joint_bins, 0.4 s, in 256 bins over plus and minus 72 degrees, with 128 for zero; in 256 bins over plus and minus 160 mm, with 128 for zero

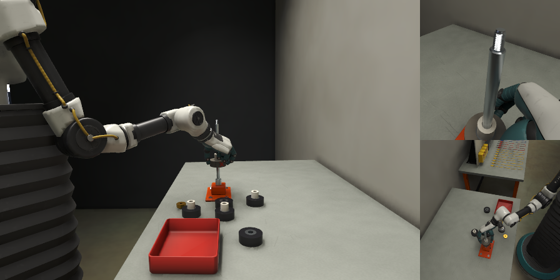R joints 16 4 84 1 -54 49, 583 -252 129, 31 40 -86, 79 -62 0, 52, tips 15 13 125, 24 80 126, 6 80 125, -10 40 61, -21 40 55. Torso joints 462. Base. Camera -146 -886 344, 73 67 -14, 67 -74 -3

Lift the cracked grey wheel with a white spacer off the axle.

136 130 150 130 98 128 98 128 128 128 128 128 128 128 128 128 128 129 126 127 128 126 128 128 128 128
